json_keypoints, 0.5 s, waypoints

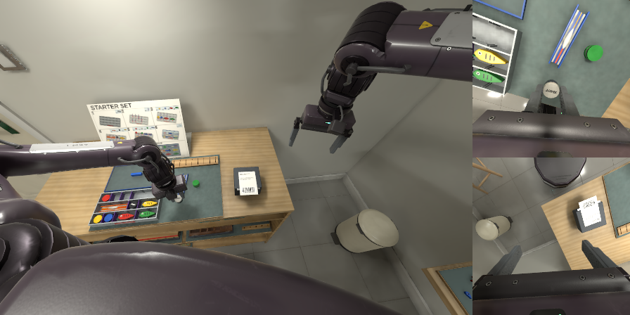R 496 -128 1187, 0 0 -100, 0 100 0, 110. L 337 318 920, 0 0 -100, 57 -82 0, 30. Base. Camera 128 18 1553, 59 14 -80, 23 -97 0
{"right": {"points": [496.2, -127.6, 1307.3, 495.9, -192.6, 1187.4, 496.0, -62.6, 1187.3]}, "left": {"points": [336.6, 318.3, 1039.9, 351.1, 297.8, 919.9, 322.8, 338.7, 919.8]}, "base": [0.0, 0.0, 0.000]}

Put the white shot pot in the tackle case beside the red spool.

{"right": {"points": [496.1, -126.9, 1307.5, 495.8, -192.0, 1187.5, 495.8, -62.0, 1187.4]}, "left": {"points": [306.8, 499.4, 1047.0, 320.4, 479.9, 927.0, 293.5, 518.7, 926.9]}}
